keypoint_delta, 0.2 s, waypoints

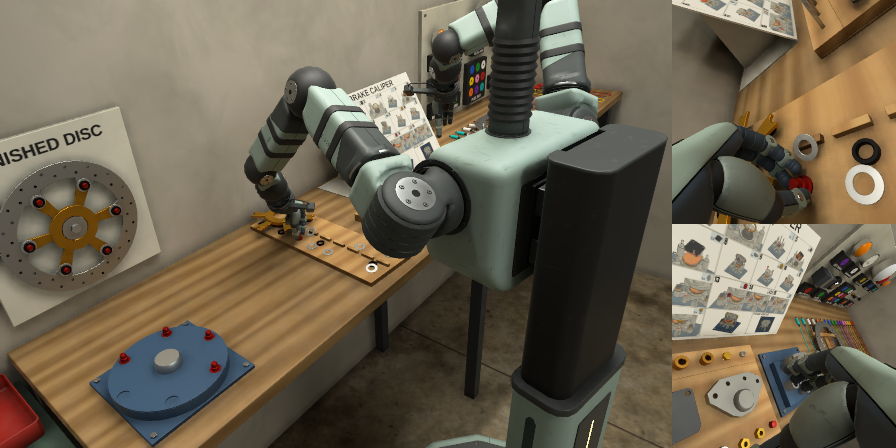R 236 443 1268, 0 100 0, 23 1 97, 81, tips 13 -10 103, 18 89 104, 3 90 105, -11 90 102. L -143 631 1099, 0 100 -1, -20 -1 -98, 11, tips 13 -28 105, 20 -52 105, 6 -50 105, -8 -34 55. Base. Camera 1511, -4 49 87, 100 8 0

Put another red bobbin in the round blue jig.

R500500500500500500500500500 L500500500501500508498500492t500496500i500504500m500505500r500500500 B500500500
